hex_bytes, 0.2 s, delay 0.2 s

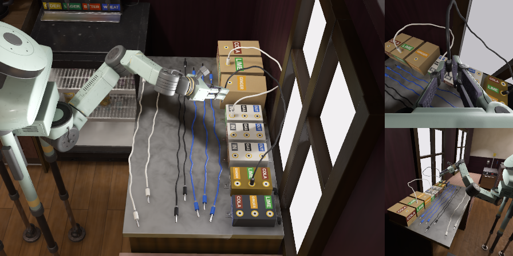R 132 1148 1221, 77 51 39, 46 0 -89, 15. Base. Camera 1433, 2 74 67, 100 -3 0

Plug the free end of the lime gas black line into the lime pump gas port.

62985F92694287773EFFF800800800
